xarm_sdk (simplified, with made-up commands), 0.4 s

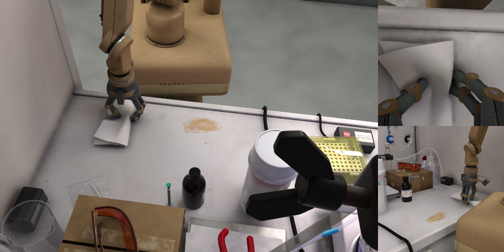R 287 -103 915, 0 0 -100, 10 100 0, 26, tips 0 -23 123, 10 21 123, -10 13 123. Camera 928 4 1638, -64 5 -77, 5 100 2
arm.set_servo_cartesian([286.6, -103.0, 915.2, 180.0, -0.1, 174.3])
arm.set_gripper_position(210)
arm.move_thumb(0.0, -23.3, 122.5)
arm.move_index(9.7, 21.2, 123.4)
arm.move_middle(-9.7, 13.4, 122.8)

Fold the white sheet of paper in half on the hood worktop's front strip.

arm.set_servo_cartesian([286.8, -102.2, 914.5, 179.8, 0.0, 174.3])
arm.set_gripper_position(305)
arm.move_thumb(0.0, -28.5, 122.5)
arm.move_index(9.7, 27.2, 123.4)
arm.move_middle(-9.7, 30.7, 123.3)
